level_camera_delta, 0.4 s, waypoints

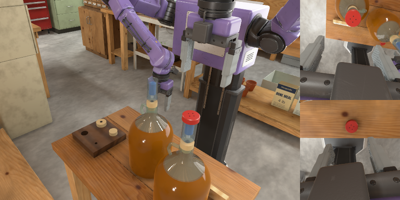R 51 529 822, -1 100 -1, -83 0 55, 66. L 128 213 467, 0 100 0, -71 0 70, 94. Base. Camera 692, 1 52 85, 100 -2 0

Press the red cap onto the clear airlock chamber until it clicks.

R502609511501502499500 L500500500 B500500500
